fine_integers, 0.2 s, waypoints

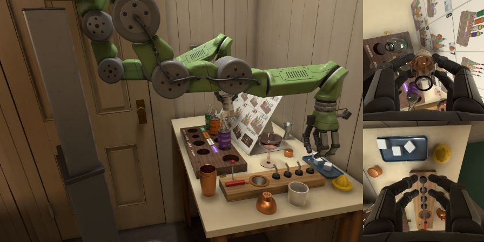R 579 -427 112, 0 0 -100, -39 -92 0, 20, tips 18 -18 147, 18 18 146, -18 18 146, -18 -18 147. L 581 30 208, 19 9 -98, 82 -57 10, 33, tips 19 24 146, 18 -25 146, -18 -25 146, -18 25 146. Base. Camera -155 -800 529, 46 81 -36, 85 -52 -7
57870,-42719,11208,30744,-6255,-22,2002,1837,-1806,14657,1842,1796,14634,-1842,1787,14640,-1842,-1804,14663,58068,3012,20768,27575,14538,3331,3318,1921,2406,14582,1842,-2512,14582,-1842,-2498,14572,-1842,2479,14571,0,0,0

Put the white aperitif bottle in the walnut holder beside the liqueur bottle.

57845,-42688,11226,30751,-6258,-23,1992,1837,-1834,14602,1842,1822,14642,-1842,1816,14649,-1842,-1851,14653,54406,-1490,19377,27229,15019,3204,1853,1885,971,14125,1842,-273,13803,-1842,-300,13805,-1842,280,13832,2,2,0
